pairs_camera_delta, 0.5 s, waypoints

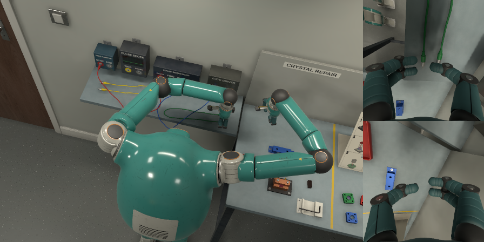R 400 -32 1821, 1 26 96, -18 -95 26, 18, tips 0 -18 130, 12 17 131, -12 17 130. L 196 -7 1918, -4 41 91, 11 -91 41, 22, tips 0 20 130, 12 -19 131, -12 -19 131. Base. Camera 1650, 6 -53 -85

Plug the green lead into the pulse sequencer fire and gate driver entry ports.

R: position x=+0 y=+0 z=+0 grip=+1 thumb thumb_x=+0 thumb_y=+0 thumb_z=-1 index index_x=+0 index_y=+0 index_z=+0 middle middle_x=+0 middle_y=+0 middle_z=+0 | L: position x=-2 y=+6 z=+11 rotation rx=-0.1 ry=+0.0 rz=+0.0 grip=-1 thumb thumb_x=+0 thumb_y=+0 thumb_z=+0 index index_x=+0 index_y=+0 index_z=+0 middle middle_x=+0 middle_y=+0 middle_z=+0 | base forward=+0 left=+0 turn_left=+0.0
